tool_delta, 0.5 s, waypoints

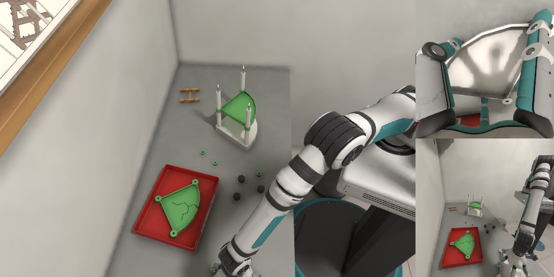R 30 1093 286, 0 100 0, -100 0 -2, 129, tips 0 -74 147, 106 -35 135, 43 58 147, -42 58 147, -106 -35 135. Base. Camera 1110, -4 77 64, 100 5 0

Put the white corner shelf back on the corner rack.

R478497437500500500485t500532498i494502505m481475498r519475498l506502505 B500500500
